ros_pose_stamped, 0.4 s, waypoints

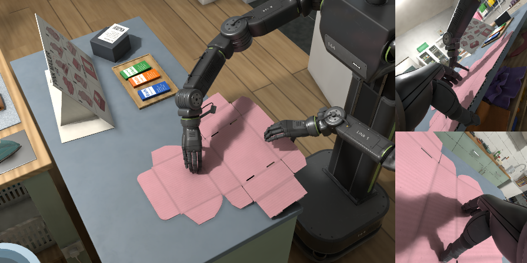R 646 -61 874, 1 1 -100, 44 90 2, 81, tips 12 -11 103, 18 89 104, 3 89 105, -11 90 102, -24 88 86. L 403 48 925, 38 -27 -88, -72 52 -47, 73, tips 14 5 104, 18 -81 105, 3 -81 105, -10 -81 102, -24 -81 89. Base. Camera 1078 806 2089, -30 -59 -75, -87 50 -5
right_pose: {position: {x: 0.6463, y: -0.0607, z: 0.8736}, orientation: {x: 0.226, y: 0.974, z: 0.008, w: 0.004}}
right_gripper: {position: 0.0806}
right_thumb: {thumb_x: 0.0123, thumb_y: -0.0110, thumb_z: 0.1030}
right_index: {index_x: 0.0177, index_y: 0.0893, index_z: 0.1041}
right_middle: {middle_x: 0.0026, middle_y: 0.0894, middle_z: 0.1052}
right_ring: {ring_x: -0.0105, ring_y: 0.0901, ring_z: 0.1021}
right_little: {little_x: -0.0237, little_y: 0.0880, little_z: 0.0857}
left_pose: {position: {x: 0.4029, y: 0.0478, z: 0.9251}, orientation: {x: -0.442, y: 0.864, z: -0.215, w: 0.110}}
left_gripper: {position: 0.0732}
left_thumb: {thumb_x: 0.0136, thumb_y: 0.0050, thumb_z: 0.1039}
left_index: {index_x: 0.0176, index_y: -0.0808, index_z: 0.1053}
left_middle: {middle_x: 0.0032, middle_y: -0.0809, middle_z: 0.1053}
left_ring: {ring_x: -0.0104, ring_y: -0.0809, ring_z: 0.1021}
left_little: {little_x: -0.0237, little_y: -0.0813, little_z: 0.0888}
base: {forward: 0.0000, left: 0.0000, turn_left: 0.000}

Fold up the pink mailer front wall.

right_pose: {position: {x: 0.6453, y: -0.0612, z: 0.8678}, orientation: {x: 0.228, y: 0.974, z: 0.000, w: 0.000}}
right_thumb: {thumb_x: 0.0125, thumb_y: -0.0103, thumb_z: 0.1033}
right_index: {index_x: 0.0178, index_y: 0.0890, index_z: 0.1043}
right_middle: {middle_x: 0.0036, middle_y: 0.0897, middle_z: 0.1062}
right_ring: {ring_x: -0.0106, ring_y: 0.0899, ring_z: 0.1022}
right_little: {little_x: -0.0237, little_y: 0.0878, little_z: 0.0858}
left_pose: {position: {x: 0.4490, y: 0.0476, z: 1.0160}, orientation: {x: -0.440, y: 0.865, z: -0.214, w: 0.110}}
left_gripper: {position: 0.0550}
left_thumb: {thumb_x: 0.0106, thumb_y: -0.0040, thumb_z: 0.1049}
left_index: {index_x: 0.0175, index_y: -0.0805, index_z: 0.1054}
left_middle: {middle_x: 0.0032, middle_y: -0.0801, middle_z: 0.1053}
left_ring: {ring_x: -0.0105, ring_y: -0.0810, ring_z: 0.1022}
left_little: {little_x: -0.0237, little_y: -0.0817, little_z: 0.0890}
base: {forward: -0.0005, left: 0.0008, turn_left: 0.000}
